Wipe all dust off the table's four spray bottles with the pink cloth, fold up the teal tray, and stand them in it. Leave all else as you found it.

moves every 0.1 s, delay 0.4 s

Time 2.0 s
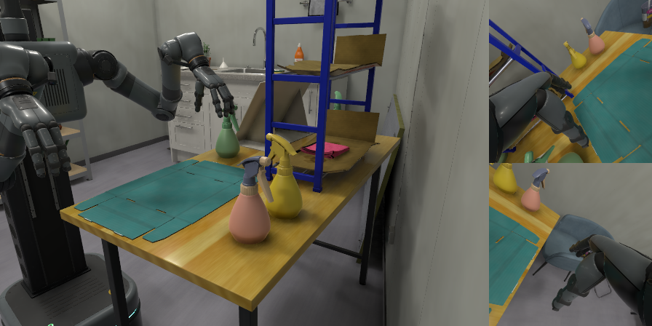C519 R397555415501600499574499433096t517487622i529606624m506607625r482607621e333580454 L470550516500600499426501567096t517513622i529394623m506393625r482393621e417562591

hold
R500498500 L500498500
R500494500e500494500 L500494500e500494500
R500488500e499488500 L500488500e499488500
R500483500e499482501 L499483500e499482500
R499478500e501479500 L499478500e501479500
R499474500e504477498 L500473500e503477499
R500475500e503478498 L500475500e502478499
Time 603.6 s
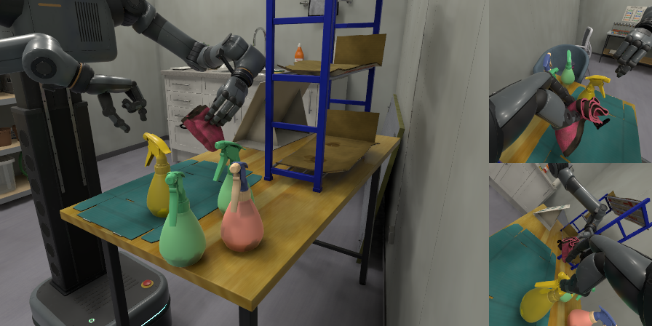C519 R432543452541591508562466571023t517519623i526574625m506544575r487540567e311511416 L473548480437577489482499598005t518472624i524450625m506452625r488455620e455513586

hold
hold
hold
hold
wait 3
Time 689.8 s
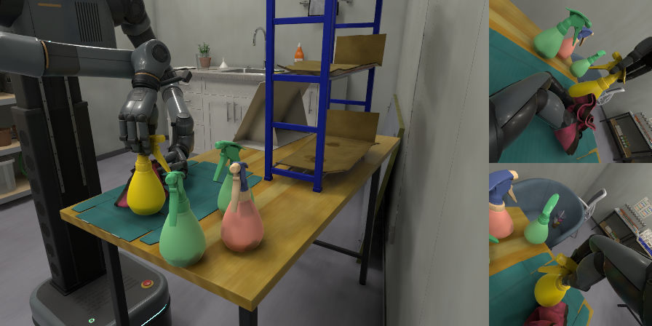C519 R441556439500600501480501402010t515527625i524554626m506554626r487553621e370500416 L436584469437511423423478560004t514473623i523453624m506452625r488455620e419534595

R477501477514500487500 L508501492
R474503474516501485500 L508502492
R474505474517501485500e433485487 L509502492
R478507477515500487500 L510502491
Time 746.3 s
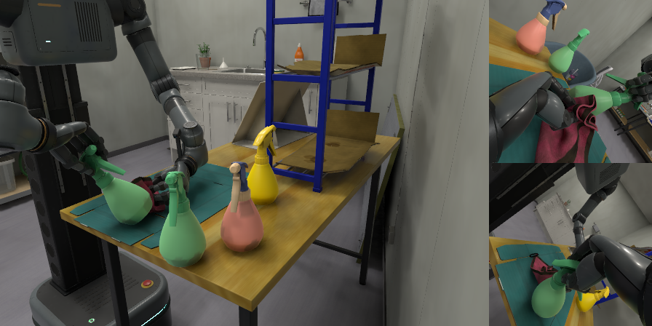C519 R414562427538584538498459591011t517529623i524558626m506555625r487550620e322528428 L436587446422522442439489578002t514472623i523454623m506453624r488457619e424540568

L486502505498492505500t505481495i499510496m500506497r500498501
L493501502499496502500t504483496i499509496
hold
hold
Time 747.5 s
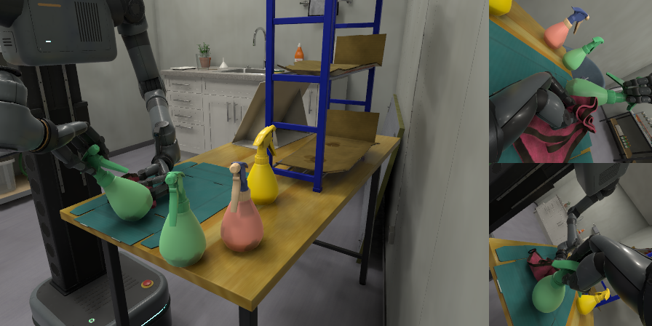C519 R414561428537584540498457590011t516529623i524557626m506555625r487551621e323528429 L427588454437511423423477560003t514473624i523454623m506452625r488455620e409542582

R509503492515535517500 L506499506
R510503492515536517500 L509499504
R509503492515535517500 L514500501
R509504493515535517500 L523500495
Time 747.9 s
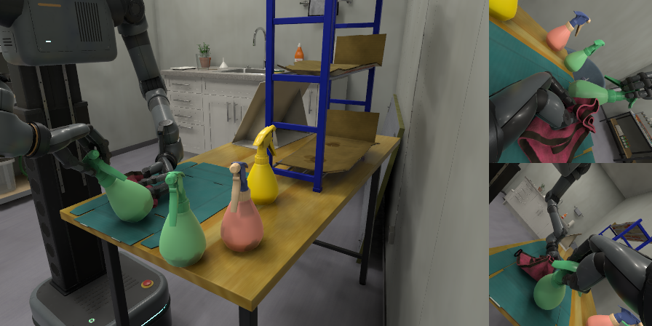C519 R416561426537584541533447579011t516528623i524556626m506555625r487551621e319530432 L429587456437511423423477560003t514473624i523454623m506452625r488455620e410541584

R509505493515535518500t505537484i498478489m500493497 L531499490
R509505494515535518500e488504518 L534499489
R509505494515534517500e495507520 L532500489
R507505496512528514500 L516501487
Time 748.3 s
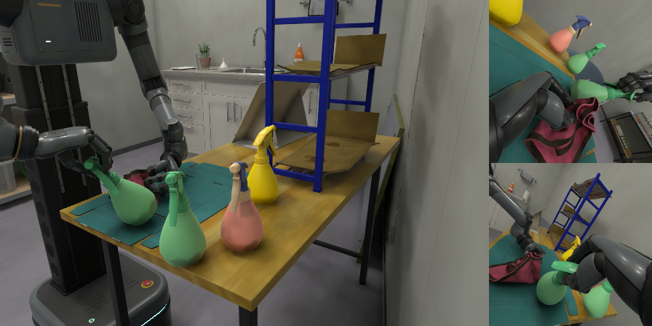C519 R420561422537584541577448537011t515527624i524555625m506554624r487551621e311532439 L433587458437511423423477560003t514473624i523454623m506452625r488455620e411541584

R505505498509521511500 L498502486
R502507500505511507500 L490502487
R500510502 L490501489
R500510503500500503500 L492501491
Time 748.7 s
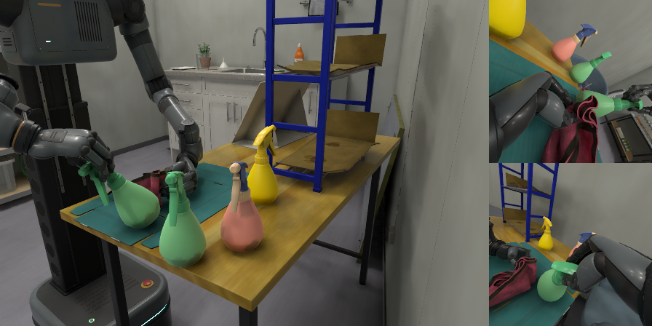C519 R424561418538583541593467482011t515527624i524555625m506554624r487551621e306534446 L446587454437511423423478560003t514473624i523454623m506452625r488455620e417541577

L495502492
L498502495
hold
L500500500
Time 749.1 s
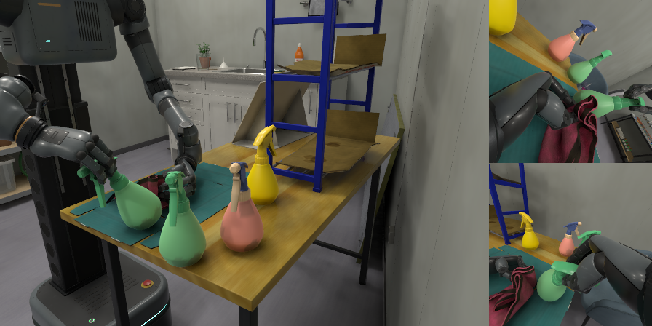C519 R426561417539583540589476461011t515527624i524555625m506554624r487551621e307536450 L444587448437511423423478560003t514473624i523454623m506452625r488455620e418542573

Rt506538484i498479490m500494498r501492495
hold
hold
hold
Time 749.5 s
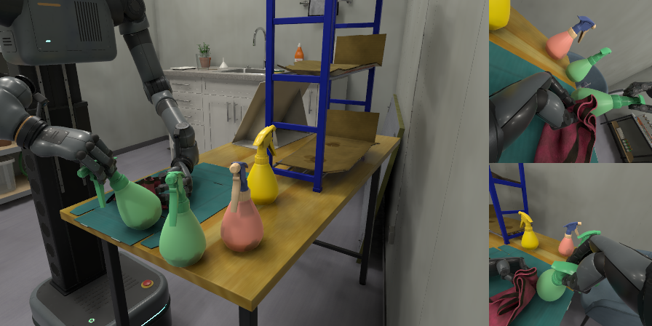C519 R426561417539583540589476461011t515527624i524555625m506554624r487551621e307536450 L442588446437511423423478560003t514473624i523454623m506452625r488455620e417542571

hold
hold
hold
hold
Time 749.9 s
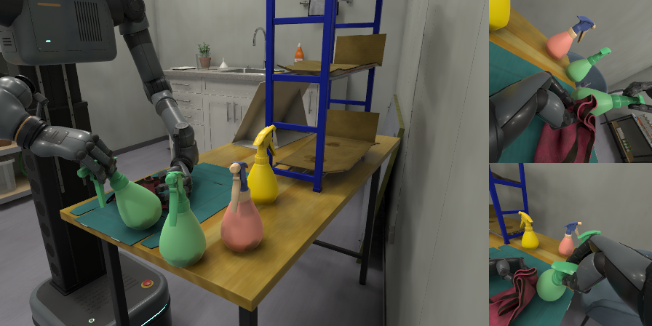C519 R426561417539583540589476461011t515527624i524555625m506554624r487551620e307536450 L442587446437511423423478560003t514473624i523454623m506452625r488455620e417542571

hold
Rt507538484m500495498 L500504492
L497511479500501499500
L494512476500500500500
L494508486500499501500t505480494i499509496
L500505497501501500500t505476492i499510495m500507496
L510503497502507496500t506473491i499512494m500508496r500496502
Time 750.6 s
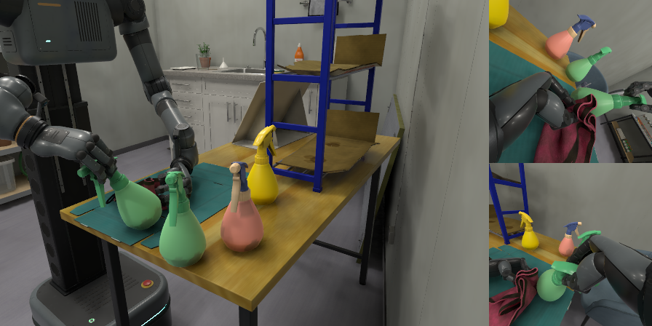C519 R426561417539583540589477461011t515527624i524555625m506554624r487551620e307536450 L442589444437511423423478560003t514473624i523454623m506452625r488455620e417542570

R500510501 L517501491502511494500t506469489i499514493m500509495r500497502
L519500486501512493500t507466487i499516492r500497502
R502509503 L517499483499513492500t507463484i499518490m500511493
R501509504r500495497 L514497480498513492500r500498501
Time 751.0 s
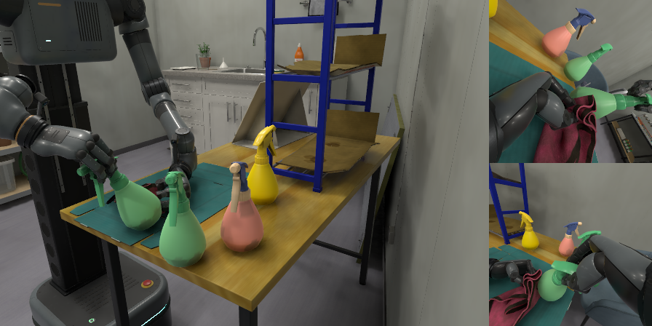C519 R426561418539583539589476461011t516527624i524555625m506554624r487550619e307536450 L442590440435512425424479562003t514473624i523455623m506453625r488459617e417542564

L511496477497513493500m500510494
L509495474496513493500
L503496483
Rt503538484m500491496r500501501 L496497501501497502500
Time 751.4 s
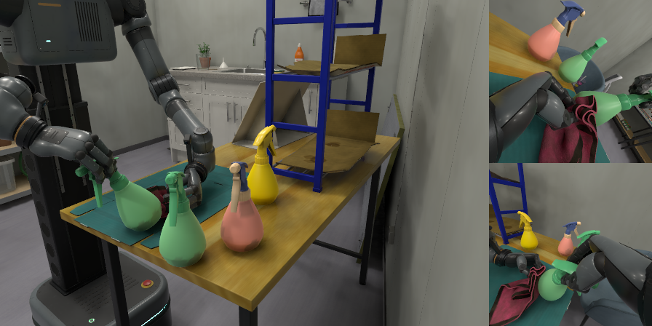C519 R426561417539583539589476460011t518527624i524556625m506554624r487547618e307536450 L449590435423521439436488576002t514472623i523454623m506453624r488459618e429538551

L489500514503489506500
L485501517503487507500
L484503515502487508500
L483505512501487508500
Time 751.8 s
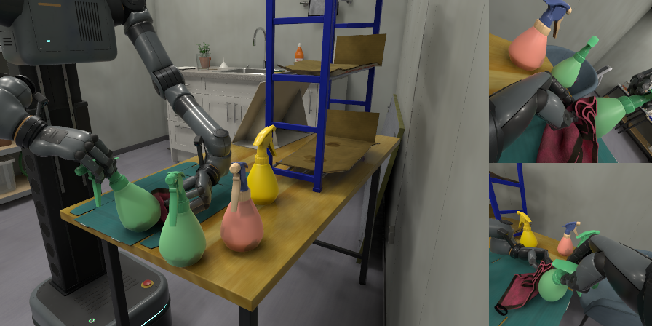C519 R426561416539583539589477460011t518527624i524556625m506554623r487548618e306536450 L452588431419524446443492582002t514472623i523454623m506453624r488458618e434533542

L481506510500487508500t507465485
L479507509498487508500
L486506506
L503505500501503499500
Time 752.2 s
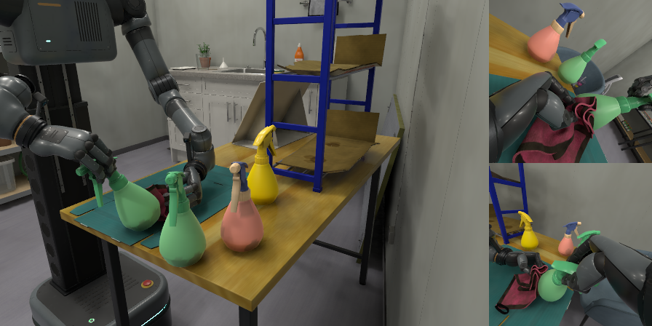C519 R425561417539583539589477461011t516527624i524556625m506554624r487550620e306536450 L446589437429518432430483569002t514471623i523453624m506452625r488457619e424540558

L515504494502511495500
L519502488502512494500
L517499484500512493500
L514498481499513493500
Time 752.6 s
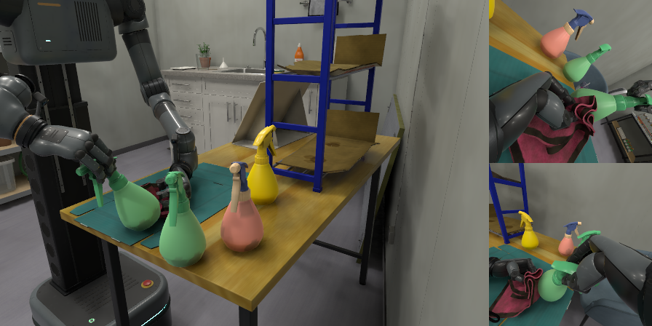C519 R425560417539583539589477461011t516527624i524556625m506554624r487551620e307536450 L442589440434513426425481563002t514471623i523454624m506452625r488459618e418542562

L512497478497514493500
L510497476496514493500
L504496484
L496498502501497501500
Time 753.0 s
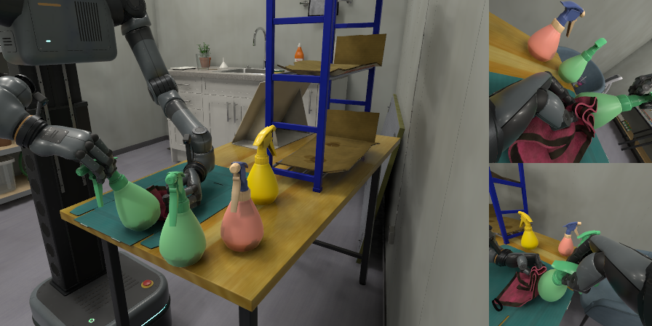C519 R425560417539583539589477461011t516527624i524556625m506554624r487551620e307536450 L449589435424521439436487576002t514471623i523454624m506452625r488460617e429538550

L490500514503489505500
L485502518503487507500
L483504515502487508500
L483506512501487508500
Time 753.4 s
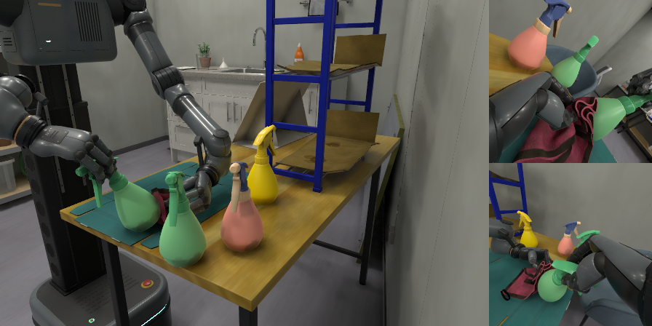C519 R426561416539583539589477460011t517527624i524556625m506554624r487550619e307536450 L452589431419524446443492582002t514471623i523454624m506452624r488458618e433533541

L483506510500488508500
L482506508499489508500
L484506506499492506500
hold
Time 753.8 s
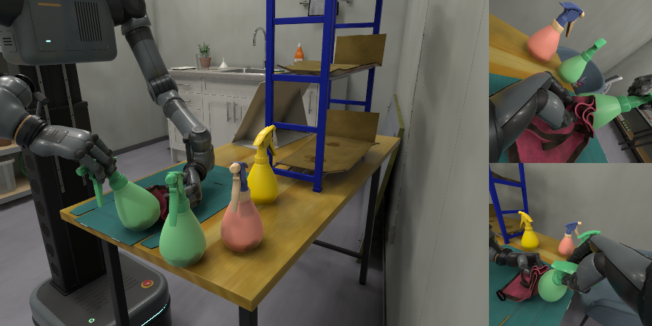C519 R425560417539583539589477461011t516527624i524556625m506554624r487551620e307536450 L446589437429518432430483569002t514471623i523453624m506452625r488457619e423541557

hold
hold
R501509503 L500502502
R501506503 L503498507
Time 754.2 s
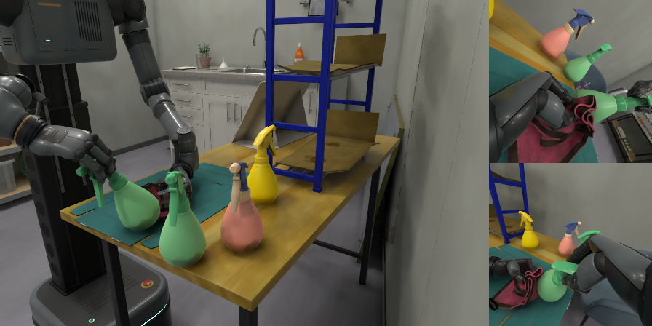C519 R425560417539583539589477461011t515527623i524555625m506555624r487552620e307536450 L442589440436512424423480561002t513471623i523453624m506452625r488457619e416543563

R501502503 L509493512
R501496503 L514489517
R501488503 L516486519t506471489i499516492m500510494r500499501
R502479504499500502500 L516485519t505478493i499512495m500508496r500498501
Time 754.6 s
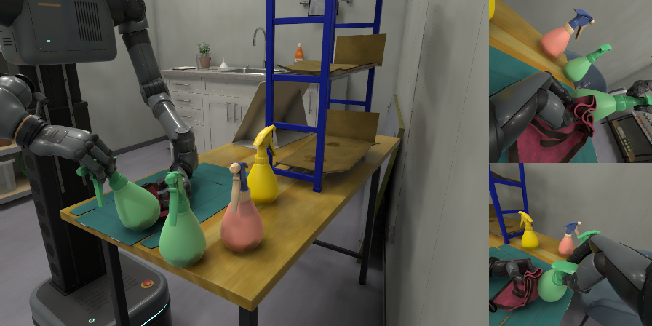C519 R425560417539583540589477461011t515527623i524555625m506555624r487552620e307536450 L442589441436512424424479561002t513471623i523453624m506452625r488457619e416543565

R507466512497502506500 L513488515t505484496i499509496m500506497r500498501
R513456522495505510500 L509492510
R517452528493507513500 L504497505
R518454530492507513500 L501499502
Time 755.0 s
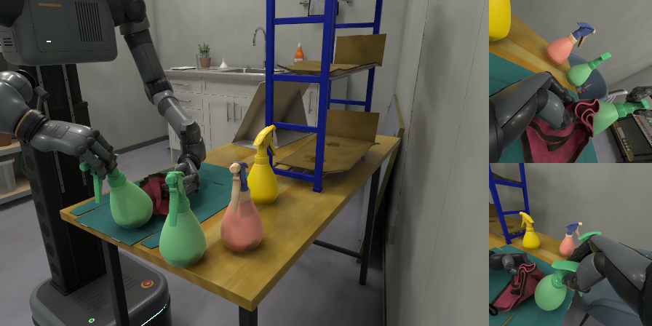C519 R426556418536584540590479461011t515528623i524556625m506555625r487552620e307536449 L449583449436512424424478561002t513471623i523453624m506451625r488456619e419542572

R518456530492507513500
R517457529493507513500
R513464523494506511500
R510474517495504508500
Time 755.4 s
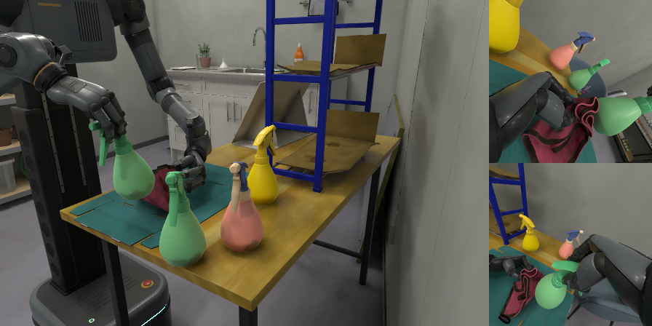C519 R431537429524593528589491454011t515529623i524556625m506555625r487552621e318536442 L451581451436512424424478561003t513472623i523453624m506451625r488455620e419541575

R505486510
hold
Rt505536485i498476489m500488494r500495498
hold
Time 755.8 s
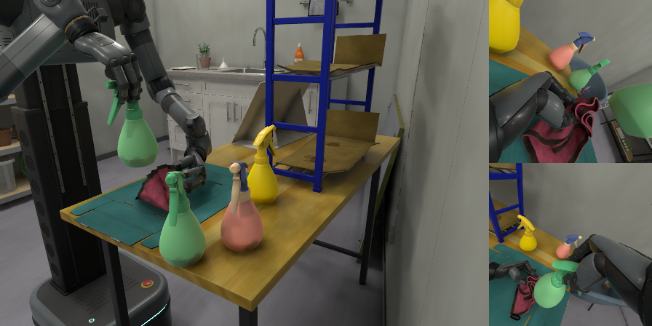C519 R437523439511598517584500446011t515529623i524556625m506555625r487552621e339532433 L451581451436511424424478561003t513472623i523453624m506451625r488455620e419541575

hold
hold
hold
hold
